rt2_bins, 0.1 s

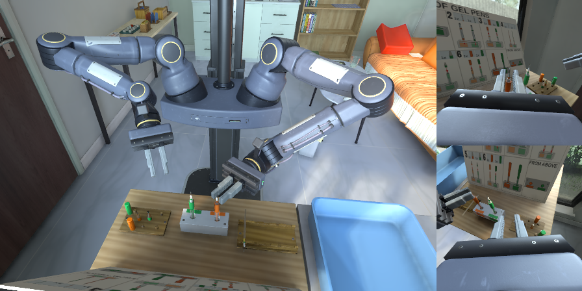R 500 -123 925, 73 35 -58, 44 -90 0, 22. L 548 43 904, 82 -58 0, -58 -82 0, 15. Base. Camera 968 84 1401, -78 -8 -62, -11 99 0

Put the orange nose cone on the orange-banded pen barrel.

0 130 126 126 121 139 135 210 124 132 130 130 130 130 219 128 128 128
